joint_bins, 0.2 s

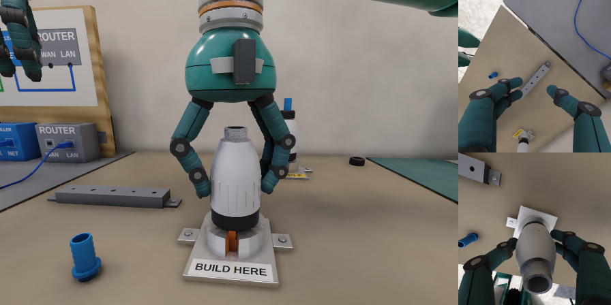R joints 101 31 -63 104 87 -101 162, 408 24 929, 1 -2 -100, 35 -94 3, 51, tips 0 -34 145, 12 33 146, -12 35 146. L joints 100 84 -54 106 -73 106 86, 450 300 1060, -1 -1 -100, 81 59 -1, 39, tips 0 29 145, 12 -27 147, -12 -27 147. Torso joints 430. Base. Head 6 14. Camera 196 9 1015, 96 9 -25, 10 -100 0

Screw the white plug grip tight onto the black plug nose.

128 129 128 129 128 129 48 113 128 127 128 128 129 128 128 129 128 128 128 128 128 128 128 128 77 128 128 128 128 128 128 128 128 128 128 128 128 128 128 128
